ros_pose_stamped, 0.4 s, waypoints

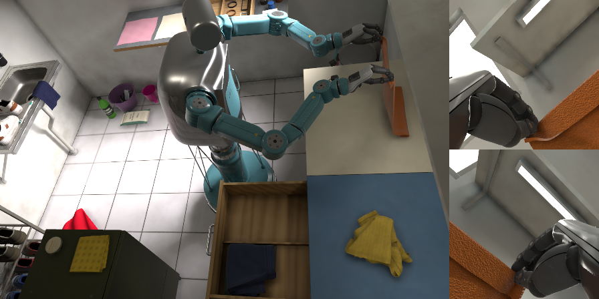R 740 -129 1150, 92 0 -40, 40 -1 92, 0, tips 12 46 122, 22 54 125, 4 56 125. L 743 93 1149, 92 -1 -40, -40 1 -92, 0, tips 16 -45 123, 22 -48 123, 4 -55 125. Base. Camera 462 -1066 2121, -24 56 -79, 97 8 -24
right_pose: {position: {x: 0.7400, y: -0.1287, z: 1.1495}, orientation: {x: 0.595, y: 0.589, z: 0.388, w: 0.387}}
right_gripper: {position: 0.0000}
right_thumb: {thumb_x: 0.0122, thumb_y: 0.0456, thumb_z: 0.1219}
right_index: {index_x: 0.0216, index_y: 0.0537, index_z: 0.1247}
right_middle: {middle_x: 0.0039, middle_y: 0.0557, middle_z: 0.1246}
left_pose: {position: {x: 0.7430, y: 0.0928, z: 1.1491}, orientation: {x: -0.587, y: 0.597, z: -0.388, w: 0.384}}
left_gripper: {position: 0.0000}
left_thumb: {thumb_x: 0.0160, thumb_y: -0.0446, thumb_z: 0.1225}
left_index: {index_x: 0.0218, index_y: -0.0484, index_z: 0.1232}
left_middle: {middle_x: 0.0044, middle_y: -0.0554, middle_z: 0.1249}
base: {forward: 0.0000, left: 0.0000, turn_left: 0.000}

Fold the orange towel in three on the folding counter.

right_pose: {position: {x: 0.7092, y: -0.1283, z: 1.1213}, orientation: {x: 0.609, y: 0.603, z: 0.365, w: 0.365}}
right_thumb: {thumb_x: 0.0183, thumb_y: 0.0702, thumb_z: 0.1089}
right_index: {index_x: 0.0195, index_y: 0.0351, index_z: 0.1156}
right_middle: {middle_x: 0.0047, middle_y: 0.0463, middle_z: 0.1200}
left_pose: {position: {x: 0.7116, y: 0.0930, z: 1.1203}, orientation: {x: -0.604, y: 0.609, z: -0.366, w: 0.362}}
left_thumb: {thumb_x: 0.0186, thumb_y: -0.0696, thumb_z: 0.1091}
left_index: {index_x: 0.0198, index_y: -0.0344, index_z: 0.1162}
left_middle: {middle_x: 0.0051, middle_y: -0.0452, middle_z: 0.1195}
